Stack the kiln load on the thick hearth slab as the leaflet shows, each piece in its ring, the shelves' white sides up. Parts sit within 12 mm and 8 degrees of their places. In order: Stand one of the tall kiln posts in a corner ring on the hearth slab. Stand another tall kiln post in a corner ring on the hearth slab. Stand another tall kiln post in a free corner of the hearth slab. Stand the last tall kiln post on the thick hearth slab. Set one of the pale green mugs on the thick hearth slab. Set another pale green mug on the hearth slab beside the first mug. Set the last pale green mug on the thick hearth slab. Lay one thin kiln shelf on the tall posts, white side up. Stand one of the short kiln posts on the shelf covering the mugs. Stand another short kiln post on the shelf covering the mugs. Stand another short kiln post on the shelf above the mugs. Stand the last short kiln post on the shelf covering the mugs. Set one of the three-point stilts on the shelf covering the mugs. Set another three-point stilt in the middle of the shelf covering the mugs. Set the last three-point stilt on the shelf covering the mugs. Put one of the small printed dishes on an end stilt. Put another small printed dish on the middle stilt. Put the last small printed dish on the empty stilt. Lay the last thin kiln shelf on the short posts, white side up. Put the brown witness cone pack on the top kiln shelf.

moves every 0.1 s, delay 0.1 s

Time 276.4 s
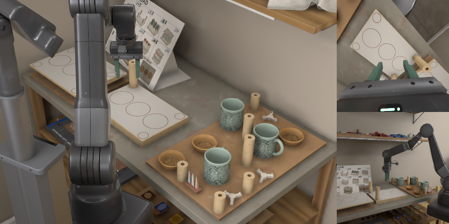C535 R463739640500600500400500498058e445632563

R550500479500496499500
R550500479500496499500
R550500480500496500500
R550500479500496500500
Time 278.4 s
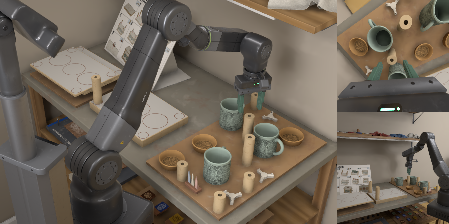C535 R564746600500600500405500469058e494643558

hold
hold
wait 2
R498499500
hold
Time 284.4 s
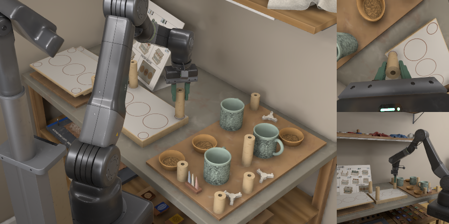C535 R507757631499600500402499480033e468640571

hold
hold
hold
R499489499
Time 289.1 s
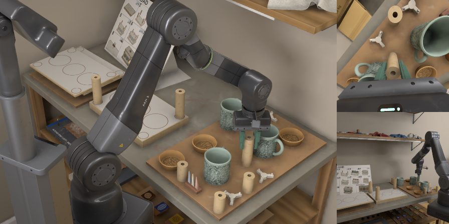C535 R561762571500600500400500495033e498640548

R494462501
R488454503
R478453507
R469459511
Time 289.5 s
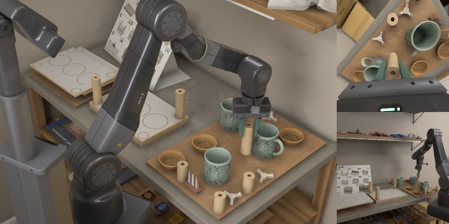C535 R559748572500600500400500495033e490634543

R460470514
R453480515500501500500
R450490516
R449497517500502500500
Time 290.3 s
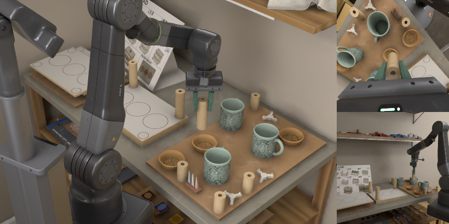C535 R521735585500600499400500498033e463624536

R451512517500502501500
R451513517500502501500
R452514517500502501500
R452515516501502500500
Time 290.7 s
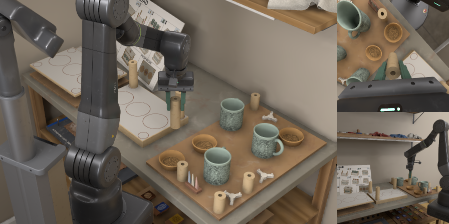C535 R499741593500600499400500501033e456623536

R454517516501502500500
R457517515500502501500
R469516511
R481514506
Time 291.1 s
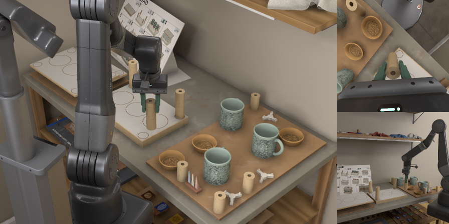C535 R480748600501600500400501505033e451624541

R491509502501501500500
hold
R500499500
hold
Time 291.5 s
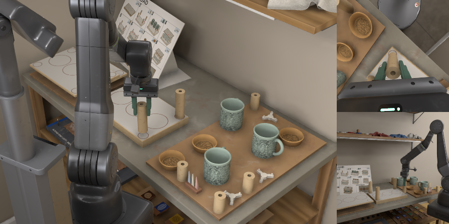C535 R474752602500600500400500505033e450625544

hold
hold
R501506499
R501513499499500501500
R500513499
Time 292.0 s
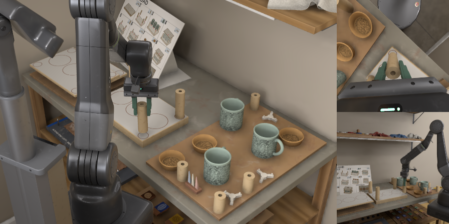C535 R474753602500600500400500506033e450625545

R500509500500500500514
R500505499
hold
hold
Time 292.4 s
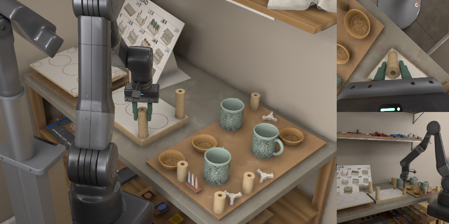C535 R475758602500600499400500506046e451627549

hold
R500500499
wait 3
R500489499
R500477499500500500540
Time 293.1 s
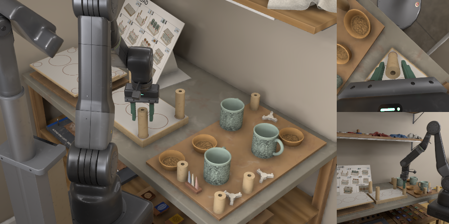C535 R475757602500600499400500506047e451627549

R502469499500499500540
R507468498500499500540
R520474496500499500540
R534483495500499500540
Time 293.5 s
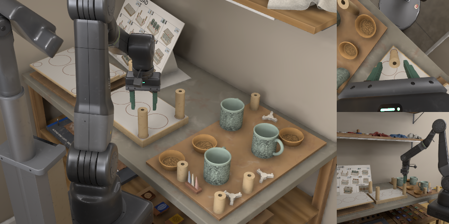C535 R477745601500600500400500504071e450624540

R545491493500499500525
R550496493500499500500
R551499492500499500500
R552500492500498499500
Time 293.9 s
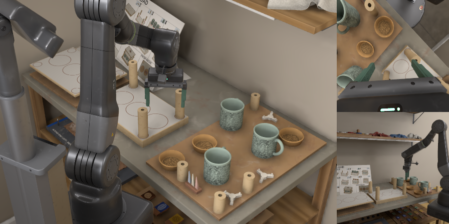C535 R497741599499600500400499503106e455624539

R552501492
R551502492500499499500
R551504492500498499500
R551504492
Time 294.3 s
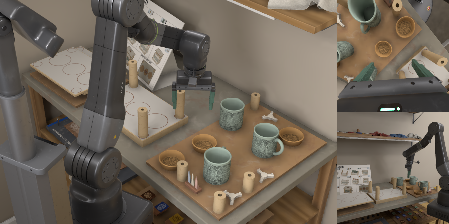C535 R516741596499600500400499501106e465626543

R551504492500499500500
R551504492500499500500
R551505492500498499500
R550505492
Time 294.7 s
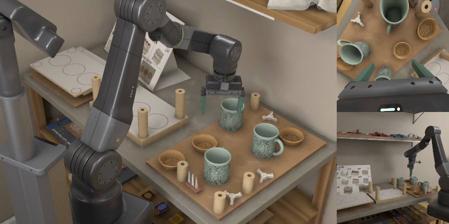C535 R542744592499600500400499498106e478632548

R550506492500499499500
R550507492500498499500
R548508492
R544509493500499499500
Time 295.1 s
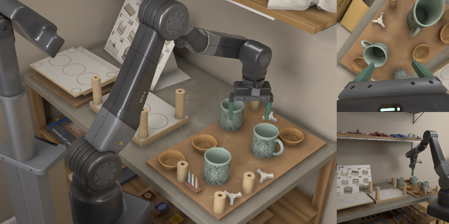C535 R564747589499600500400499495106e493639552

R532510494
R519510496
R508506498
hold
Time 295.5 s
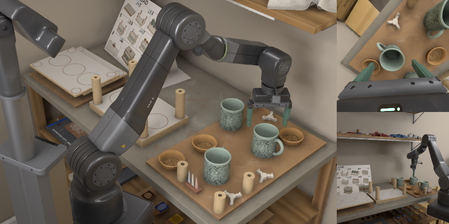C535 R577752587500600500400500495106e503646554

hold
hold
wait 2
R497499501
hold
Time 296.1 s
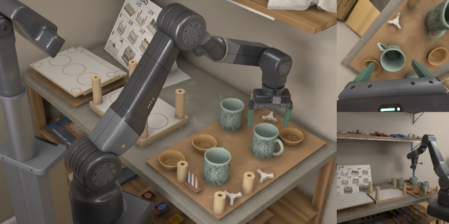C535 R577752587500600500400500495106e504647554

hold
hold
R499508499
R498519499501499500500
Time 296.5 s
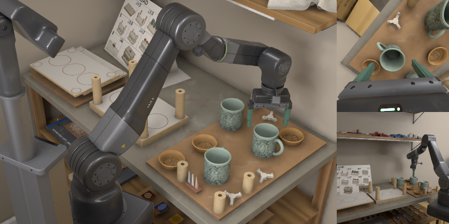C535 R577752587500600500400500495106e504647554

R498528500
R499530500500500500500
R499524500
R499515499
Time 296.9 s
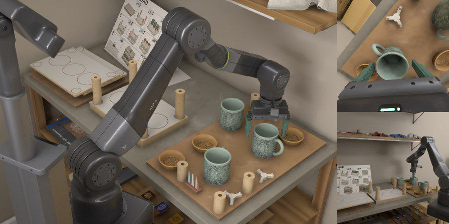C535 R577764587500600500400500494106e507651557

R498506499
R498501499
hold
R499499500500500500460
R499499500500500500460
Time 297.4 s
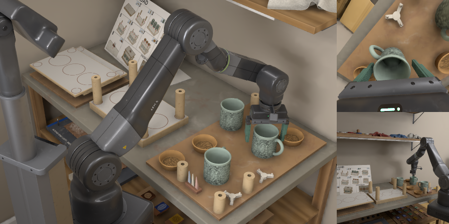C535 R577767587500600500400500494106e509653558

R499499500500500500460
R499499499500500500460
R499499499500500500490
R499499499500500499490
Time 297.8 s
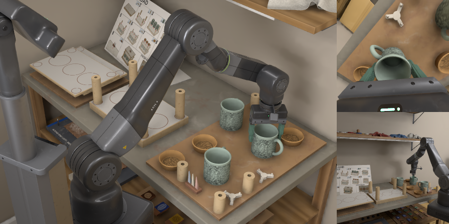C535 R577767587499600500400499494083e509653558

R499497499500500499490
R498487500500502500500
R497473501500504500500
R493459503500507500500
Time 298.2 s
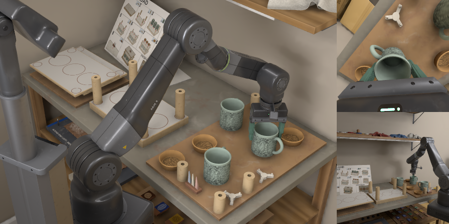C535 R577764587499600500400499497083e508652557

R487451506500510500500
R479450512500513500500
R471455516500513500500
R464463520500513500500
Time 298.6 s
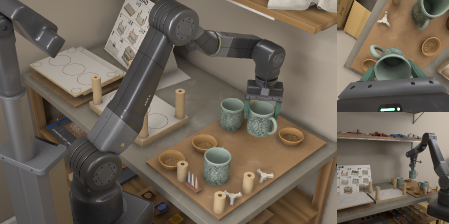C535 R570744591500600500401500513083e499643553

R459470523500514500500
R455477525500514500500
R453483526500514500500
R452488527500515500500
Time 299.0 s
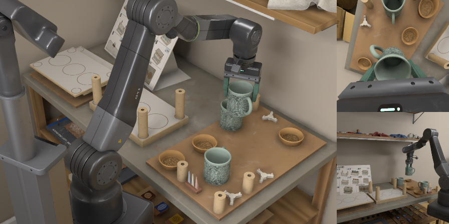C535 R552733601500600500406500533083e485636552

R452491527500515500500
R452494527500515500500
R452497527500515501500
R452498527501515501500
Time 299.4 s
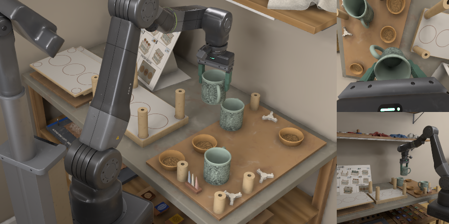C535 R532730613500600500416501554083e474632553

R451498527501515500500
R451498527500515500500
R452498527500515500500
R452499527500515501500
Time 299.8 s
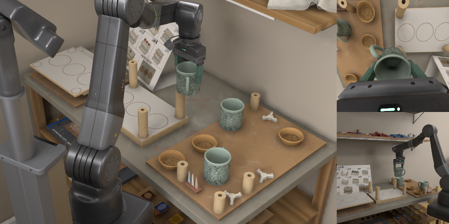C535 R510729626501600500430500572083e465631555

R452499527500515501500
R452500527500515500500
R452501527500515500500
R452504526501515500500
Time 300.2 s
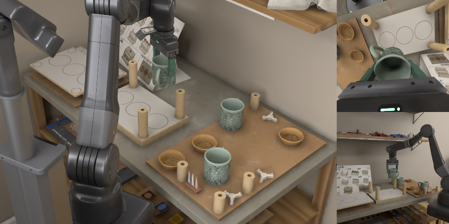C535 R489730638501600499449501586083e457632560

R453506526501515500500
R454510526500515501500
R455514526500514501500
R457520524501513500500
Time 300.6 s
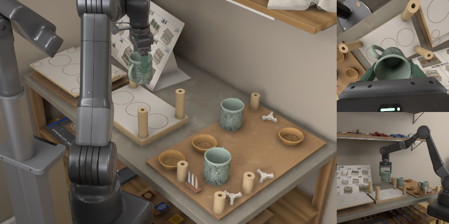C535 R469734650500600499469501595083e450635567

R461526522501513500500
R469535517500513501500
R478540512500512501500
R488535506500509500500
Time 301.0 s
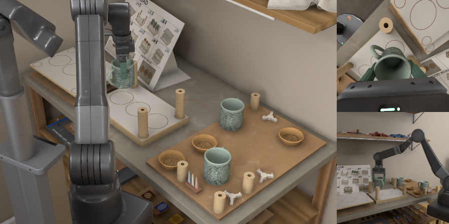C535 R453748659500600500488500599083e442642578

R495524501501506500500
R499511499501503500500
R500502498500501500500
hold
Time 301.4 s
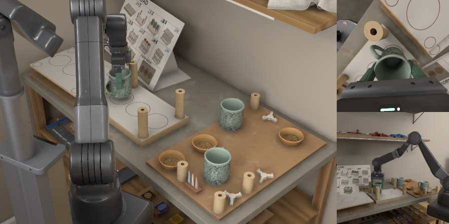C535 R450757660500600500496500600083e440647583

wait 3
R502498498
R503498498
hold
hold
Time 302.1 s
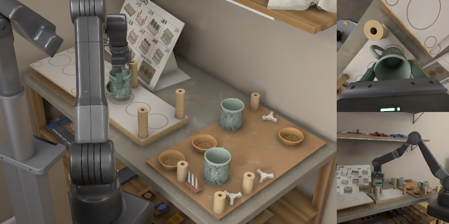C535 R451757660500600500496500600083e441647583

hold
R500506499
R500512499
R500513499
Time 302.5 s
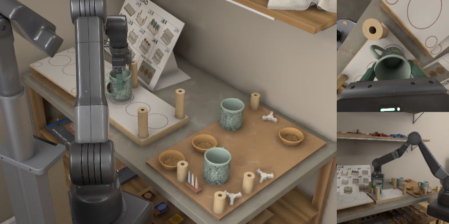C535 R451759660500600500496500600083e441647584

R500509499500501500512
R500504499
hold
hold
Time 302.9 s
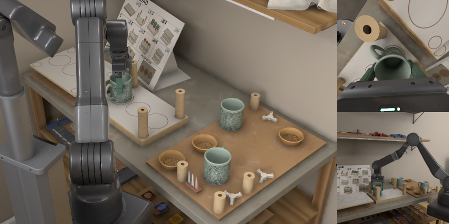C535 R451763660500600500497500600093e440649586

hold
hold
R501488498
R501475498501500501511
R503464498
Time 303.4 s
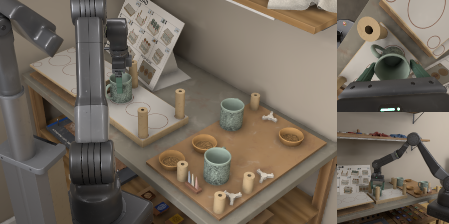C535 R451759660500600500497500600105e440649585

R508460496500499500500
R522465491
R536474486500499500500
R546483483500499500500
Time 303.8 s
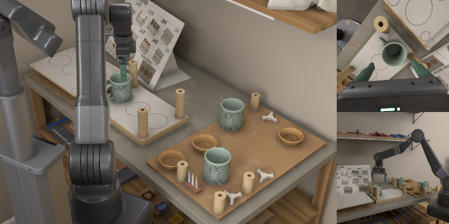C535 R457744658500600500496500600106e443642578

R549489482500499500500
R550495481
R551497480500499500500
R551500480
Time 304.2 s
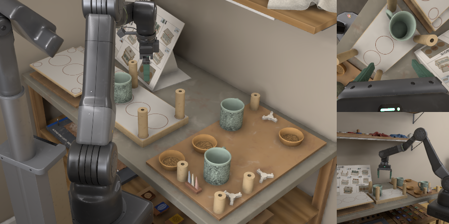C535 R479741650499600500495500600106e452639573

R551502481500499499500
R551503481500498499500
R550503481
R550504481
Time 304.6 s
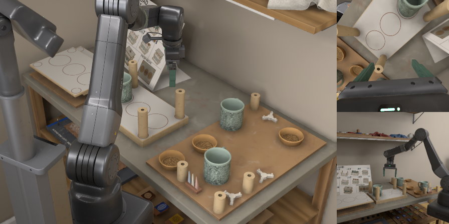C535 R501742642499600501492499600106e462638570

R550505481500499499500
R550505481
R550505481500499500500
R550506481499499500500
